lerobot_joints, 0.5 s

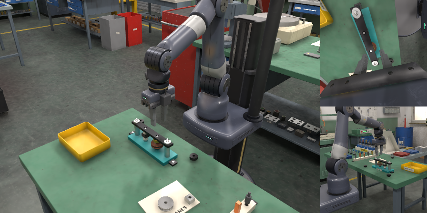R joints -9 20 87 0 73 -80, 466 68 954, 0 0 -100, -100 1 0, 36. Torso joints 397. Base. Camera 999 660 1475, -58 -64 -51, -74 67 1
{"j1.pos": -9.3, "j2.pos": 20.3, "j3.pos": 86.5, "j4.pos": 0.3, "j5.pos": 73.3, "j6.pos": -80.2, "grip.pos": 33, "t1.pos": 397.0, "forward.pos": 0.0, "left.pos": 0.0, "turn_left.pos": 0.0}

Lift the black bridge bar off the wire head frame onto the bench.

{"j1.pos": -5.8, "j2.pos": 22.5, "j3.pos": 86.3, "j4.pos": 0.0, "j5.pos": 71.3, "j6.pos": -83.6, "grip.pos": 33, "t1.pos": 397.0, "forward.pos": -0.1, "left.pos": 0.0, "turn_left.pos": 0.0}
